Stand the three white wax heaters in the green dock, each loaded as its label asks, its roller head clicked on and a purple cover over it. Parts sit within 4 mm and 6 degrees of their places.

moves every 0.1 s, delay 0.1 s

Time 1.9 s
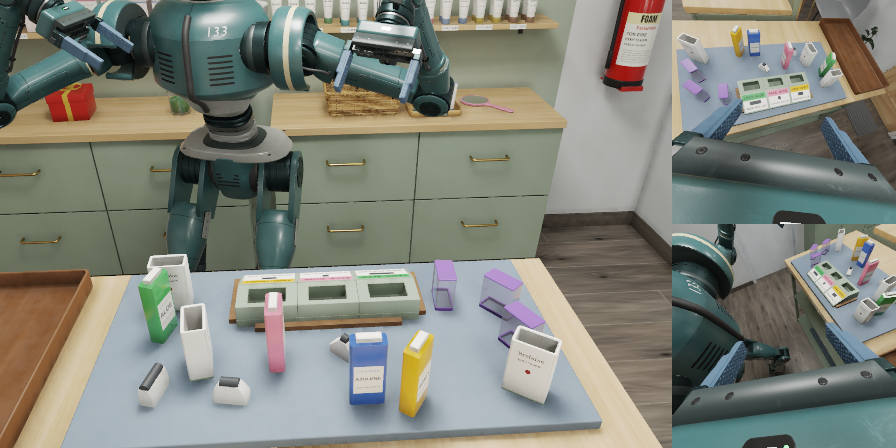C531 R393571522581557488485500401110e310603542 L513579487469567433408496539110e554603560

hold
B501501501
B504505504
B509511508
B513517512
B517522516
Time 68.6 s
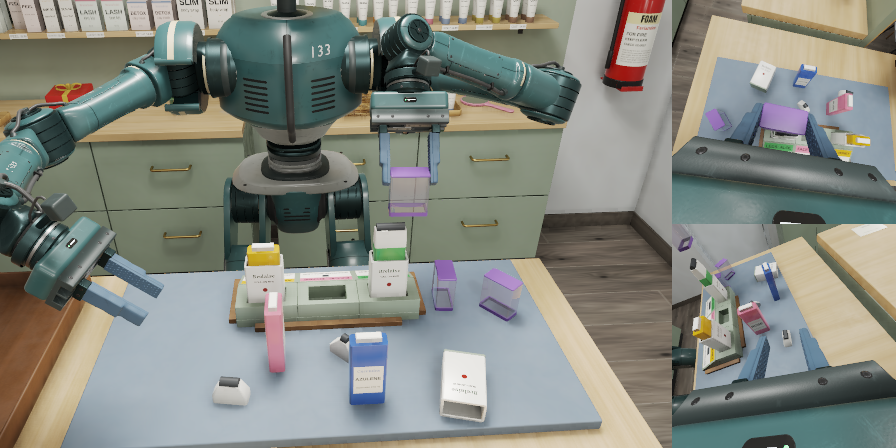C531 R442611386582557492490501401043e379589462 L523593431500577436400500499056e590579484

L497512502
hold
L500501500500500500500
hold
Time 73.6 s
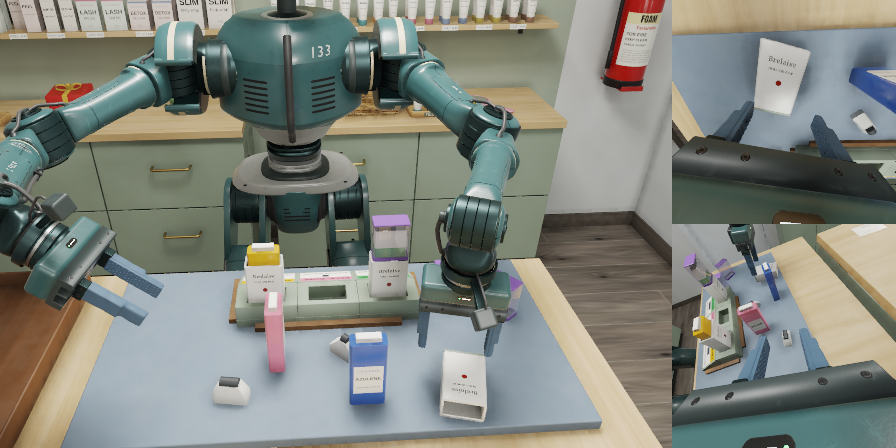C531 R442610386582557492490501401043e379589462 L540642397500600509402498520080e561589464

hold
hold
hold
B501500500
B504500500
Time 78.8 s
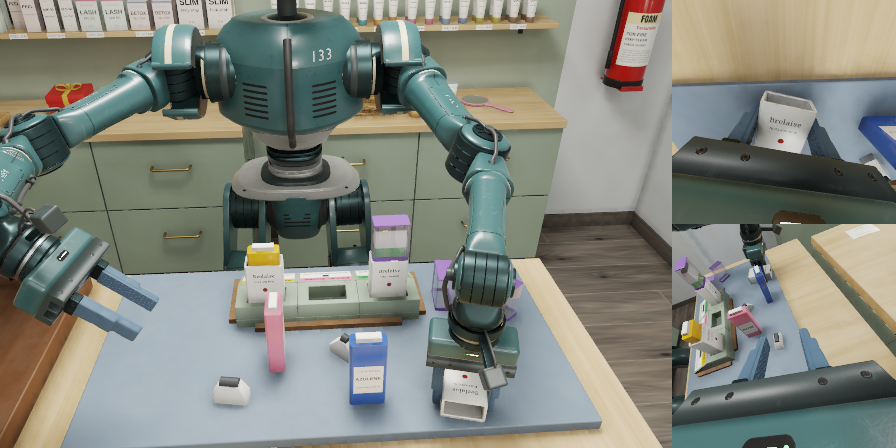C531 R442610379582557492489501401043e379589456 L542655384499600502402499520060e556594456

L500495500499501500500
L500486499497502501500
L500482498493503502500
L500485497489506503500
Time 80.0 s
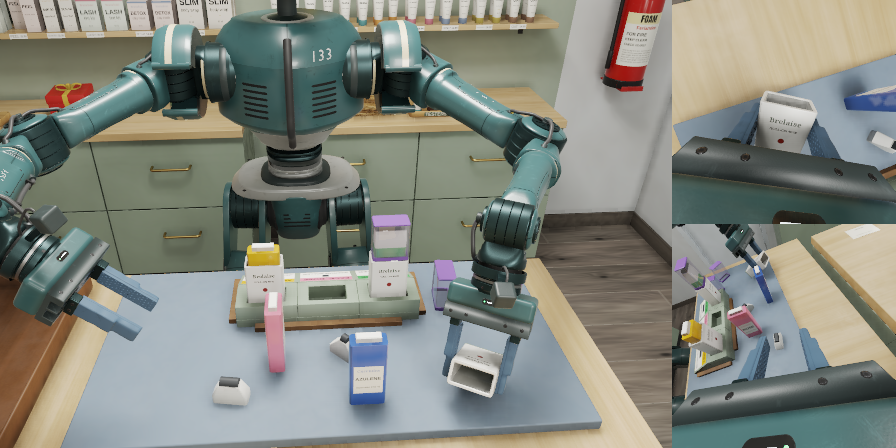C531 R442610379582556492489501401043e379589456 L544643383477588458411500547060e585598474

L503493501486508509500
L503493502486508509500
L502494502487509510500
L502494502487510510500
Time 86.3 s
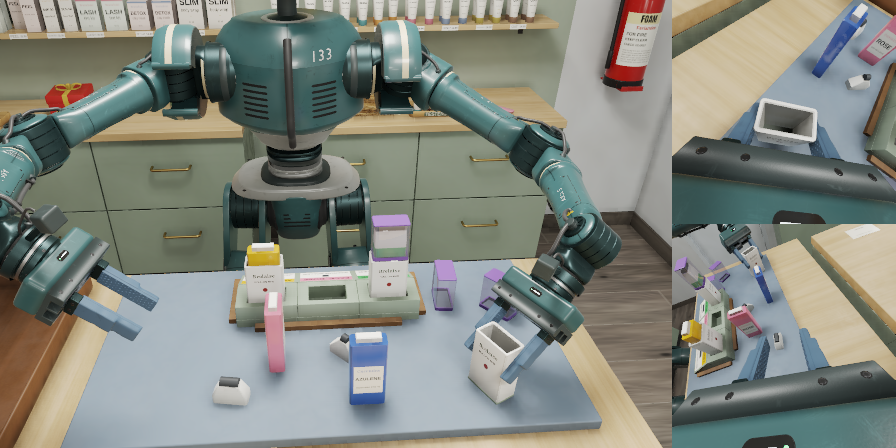C531 R442610379582557492489501401043e379589456 L550641389435566461449500586060e592606485

L500494500
L500482500500500500496
L500468500
L500456500
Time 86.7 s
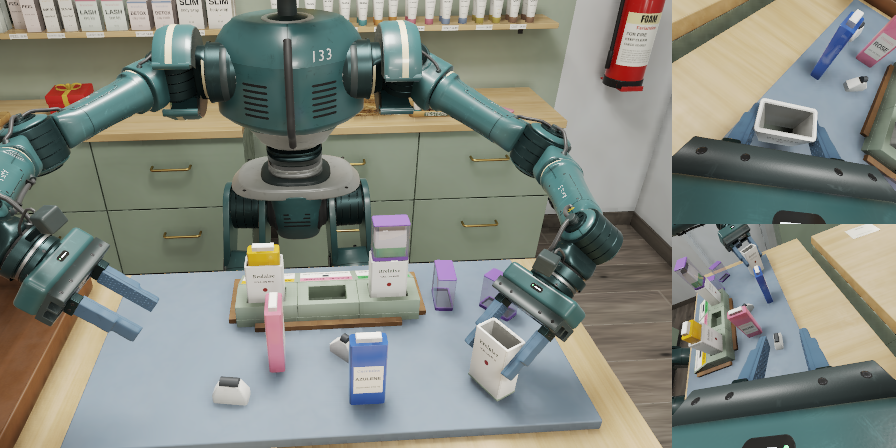C531 R442611379582557492489501401043e379589456 L550637389435566461449500586060e592604485

L497450500500498500500
L491450500501494498500
L481455501502490497500
L471463502503487496500
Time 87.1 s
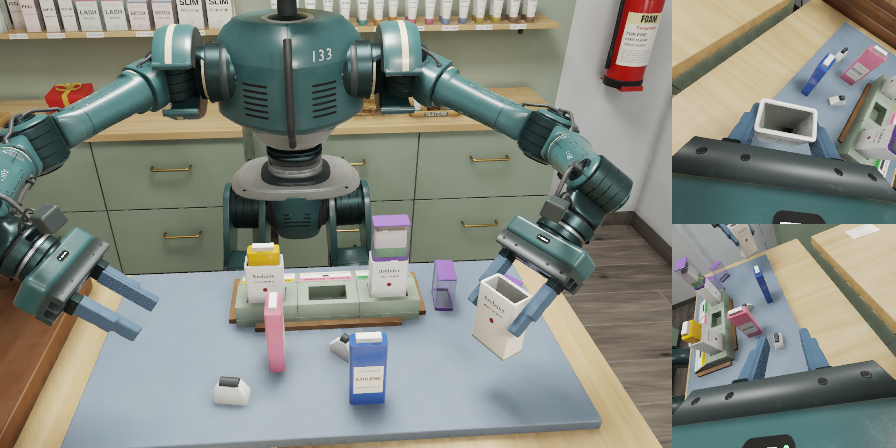C531 R442610379582557492489501401043e379589456 L548617389438567459446501584060e594596484

L464475503504484495500
L459486504505483496500
L457494506504482497500
L459498508503482498500
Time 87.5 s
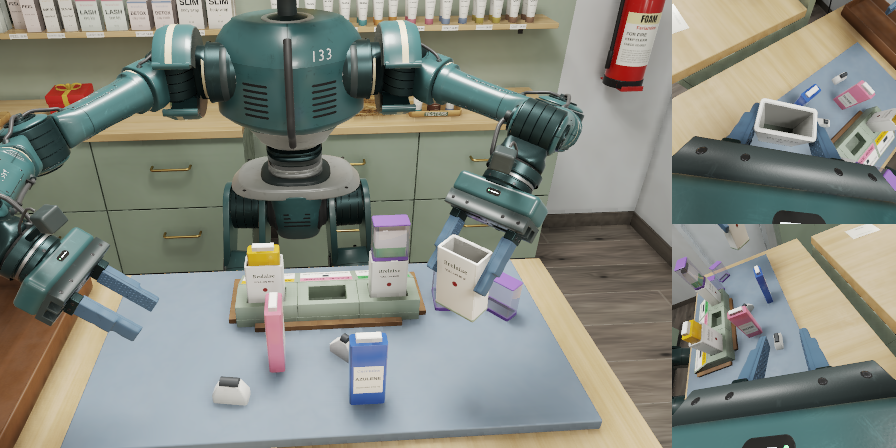C531 R442610379582557492489501401043e379589456 L533606390453573451428500570060e592590480

L461499512502482499500
L463500518502482500500
L466500524501481500500
L469499528499481501500
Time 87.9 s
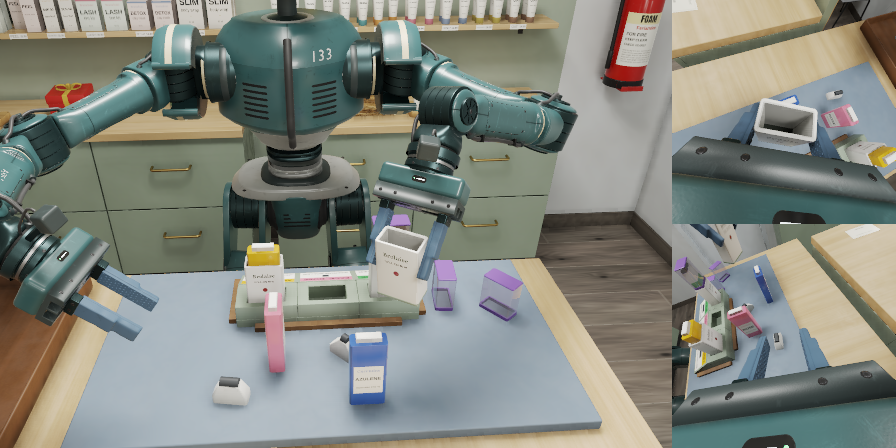C531 R442610379582557492489501401043e379589456 L515605396469576443412500548060e587587473

L473499532497482502500
L477499537496482502500
L480501539496482502500
L481505542495483501500
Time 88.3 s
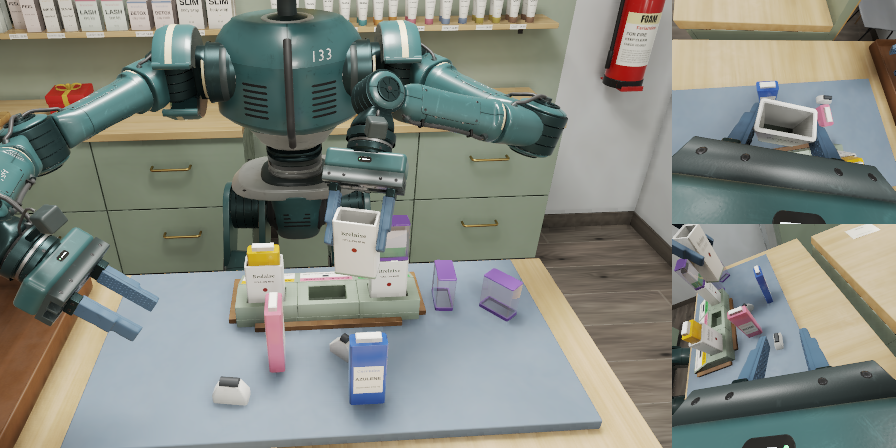C531 R442610379582557492490501401043e379589456 L503605410485574434403500522060e580587468

L483514538494484501500e475498484
L486527531495486501500e476492485
L491536520497490500500e482490489
L497538508e492493496
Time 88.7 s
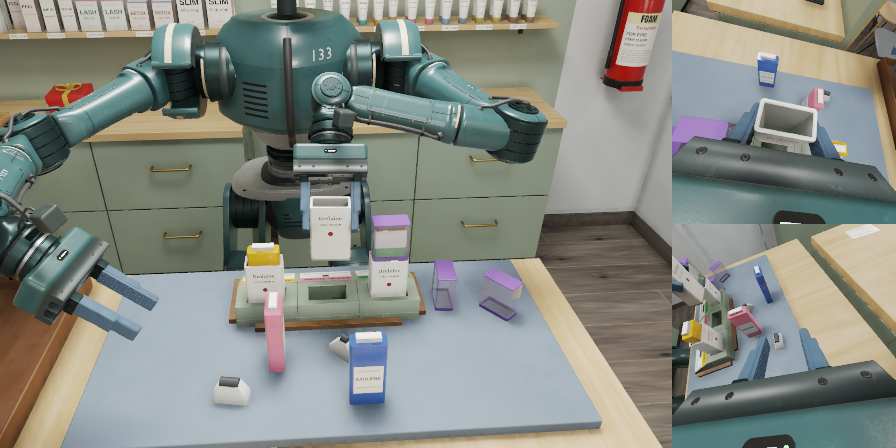C531 R442610379582556492489501401043e379589456 L496612427500568426400499499060e570586461

L500534502500499501500e499491499
L501526501e500497500
L501514500500500500500e499501500
L500505500
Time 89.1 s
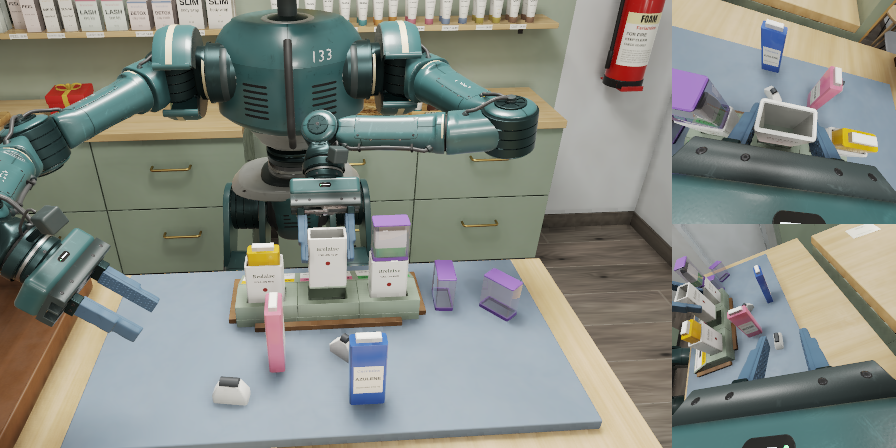C531 R442611379582557492489501401043e379589456 L495627429503567426400498494060e567583459

hold
hold
L500502501
L500505501500500499500
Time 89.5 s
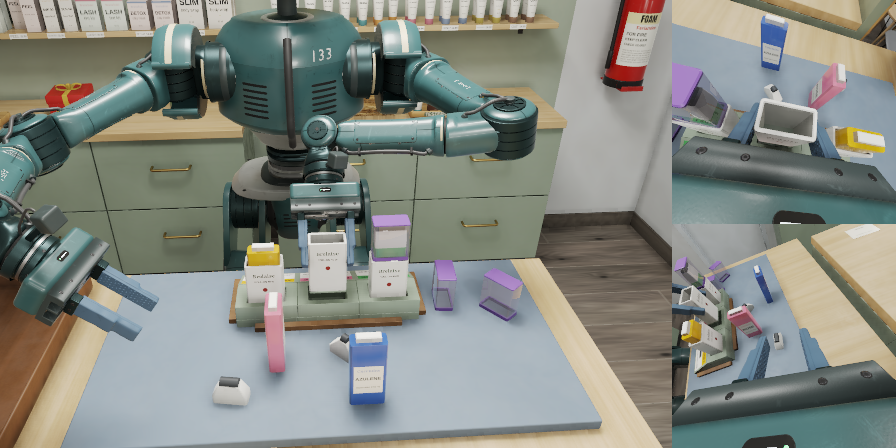C531 R442610379582557492489501401043e379589456 L495628429503567426400498494060e567583459

L499506501
L499505500
L500505500
L500505500
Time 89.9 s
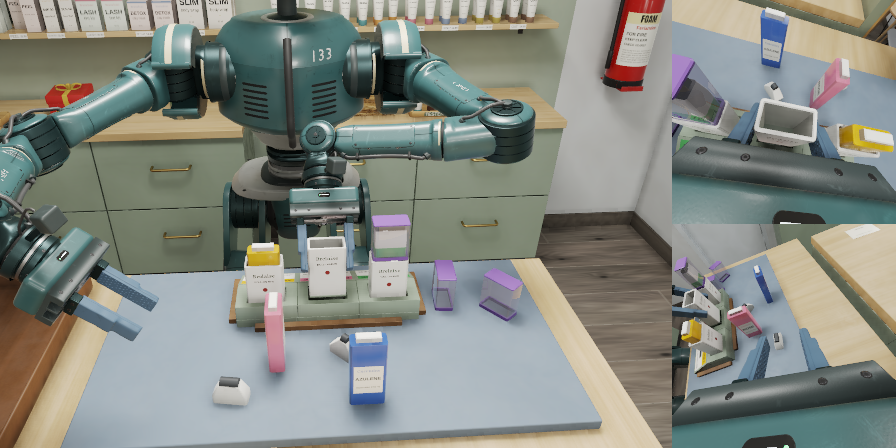C531 R442610379582557492489501401043e379589456 L495631429504567426400499494060e567585459

L500506500
L500507500
L500508500
L500509500
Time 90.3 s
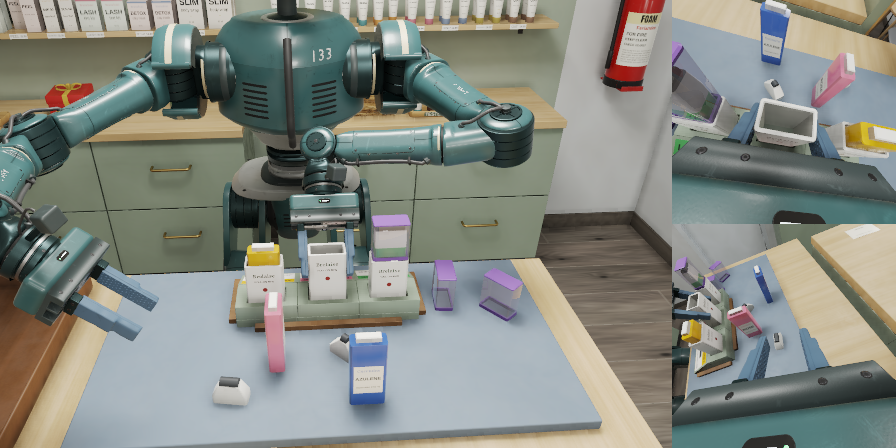C531 R442610379582557492489501401043e379589456 L495633429504567426400499494060e567586459

L500509501
L500507500
L500505500
L500503501
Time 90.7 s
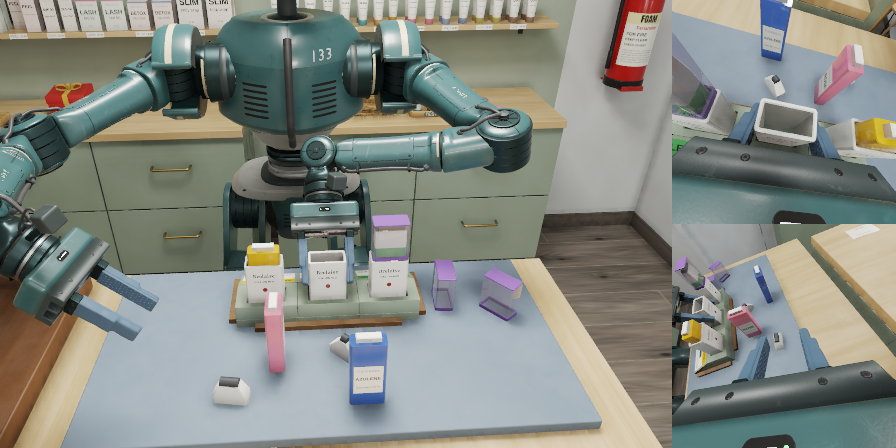C531 R442610379582557492489501401043e379589456 L495637429504567426400499494060e566589459

hold
L500501500
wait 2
R506501505500499500527 L500502500500500500520
R513502510
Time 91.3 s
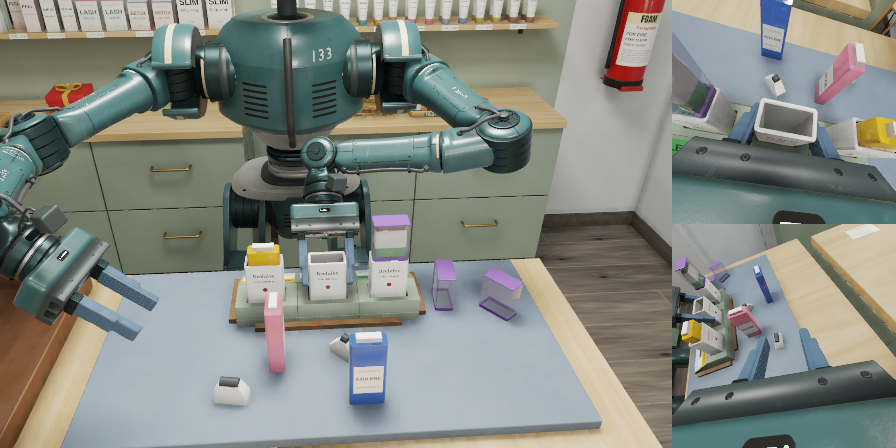C531 R443610379582556492490501401043e379589456 L495637429504567426400499494060e566589460

R520503515500498501500
R524504519500497501500
R528504522500496501500 L500499500
R530504523500495501500 L500497500
